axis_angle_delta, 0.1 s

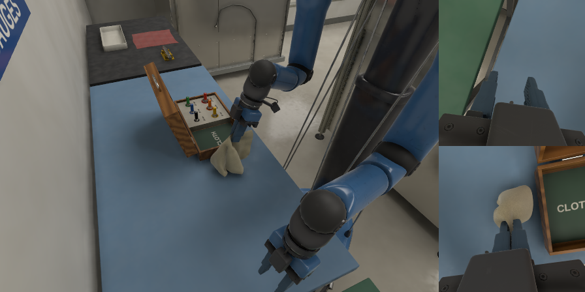R 385 -121 145, 33 -4 -94, -11 -99 0, 6. L 522 274 92, 34 3 -94, 9 -100 0, 42. Base. Camera 716 393 691, -34 -64 -69, -88 48 -1

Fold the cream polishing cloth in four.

right position: 0.2 0.0 1.4; gripper: 0.3
left position: -0.3 -1.2 0.2; rotation: 0.13 -0.85 -0.52 2.9; gripper: 3.2
base: 0.0 0.0 0.0
